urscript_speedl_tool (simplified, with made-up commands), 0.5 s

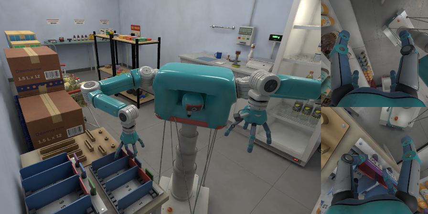R -130 602 708, -2 100 3, 64 3 -77, 45, tips 0 -28 122, 76 0 121, 0 30 122, -75 0 122. L 334 394 560, 0 100 0, -96 0 29, 126, tips 0 73 123, 73 0 123, 0 -73 123, -73 0 123. Base. Camera 1485, 1 45 89, 100 -3 0

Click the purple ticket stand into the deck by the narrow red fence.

right: speedl(in_tool([0.001, -0.002, -0.041, 0.01, 0.00, 0.00]), a=5)
right: rq_move(194)
right: set_thumb([0.000, 0.000, 0.000])
right: set_index([0.000, 0.000, 0.000])
right: set_middle([0.000, 0.000, 0.000])
right: set_ring([0.000, 0.000, 0.000])
left: speedl(in_tool([0.001, 0.000, 0.000, 0.00, 0.00, 0.00]), a=5)
left: rq_move(0)
left: set_thumb([0.000, 0.000, 0.000])
left: set_index([0.000, 0.000, 0.000])
left: set_middle([0.000, 0.000, 0.000])
left: set_ring([0.000, 0.000, 0.000])
set_base([0.000, 0.000, 0.000])
